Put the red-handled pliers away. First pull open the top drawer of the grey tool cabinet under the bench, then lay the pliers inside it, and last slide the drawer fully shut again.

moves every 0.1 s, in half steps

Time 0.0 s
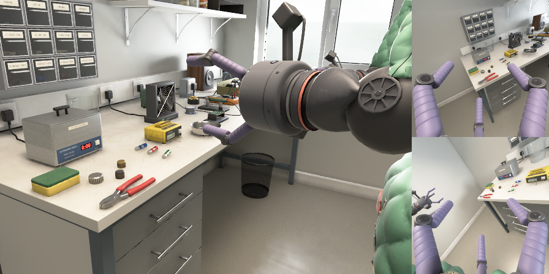C518 R576538485406507467467502594102e665453489 L504521368437507578574475562102e592446332

R502498500 L502496500
R498502498502498498500
R493510495505496495500
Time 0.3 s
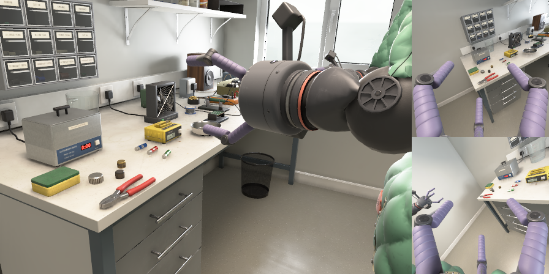C518 R576538485406507467467502594102e665453489 L504521368437507578574475562102e592446332

R485522492507490489500
R475534489512484481500 L502498498
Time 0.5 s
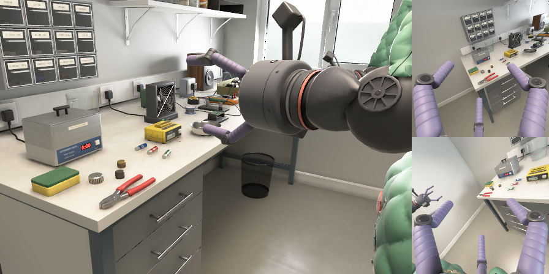C518 R575539484407510465465501594102e664454490 L504521368437507578574475562102e592446332

R466546485515480476500
R460554483520478472500
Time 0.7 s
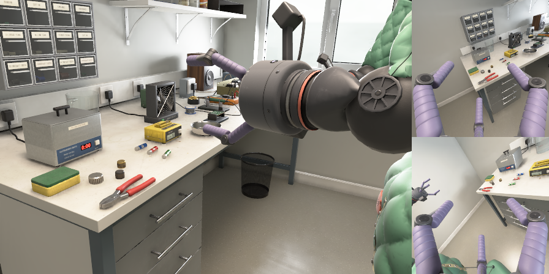C518 R572543483410518460459499591102e662454491 L504521368437507578574475562102e592446332

R456560480522478469500
R456562480526478469500
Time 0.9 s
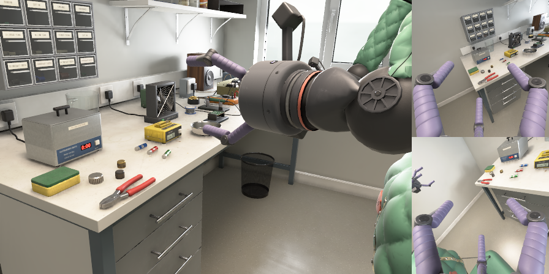C518 R568549481415528456453498588102e659455492 L504521367437507578574475562102e592446332

R454564478528478469500
R454566478530480472492
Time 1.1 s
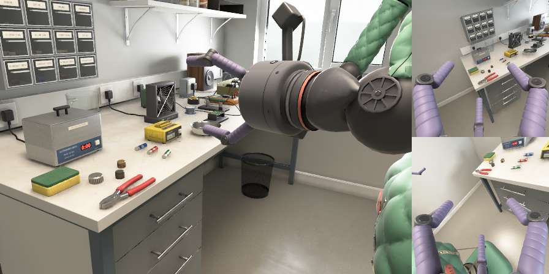C518 R564554479421540453447495585102e655455493 L504521367437507578574475562102e592446332

R452566478532482474500
R452566478532482474481
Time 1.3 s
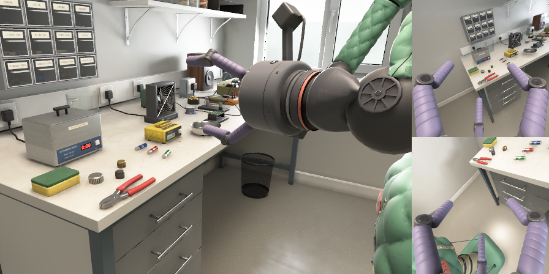C518 R560560478428550452442492581101e649456494 L504521367437507578574475562102e592446332

R450568477533484476500
R450568479535484476481
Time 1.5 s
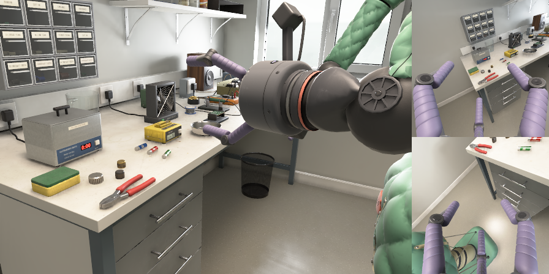C518 R555566476434560454436489576083e644457494 L504521367437507578574475562102e592446332

R448570479539486479500
R448570479541488481485
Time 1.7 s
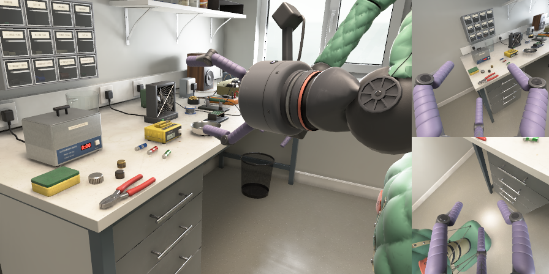C518 R551573474441569458432485572073e637459494 L504521367437507578574475562102e592446332

R446570479541490483500
R444570479542490487484
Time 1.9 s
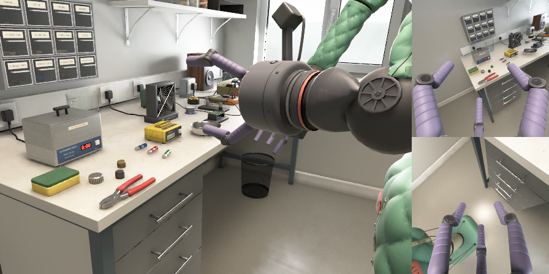C518 R546579472446576465429481567061e630461493 L504521367437507578574475562102e592446332

R444570481544492490500
R442572480545492494492
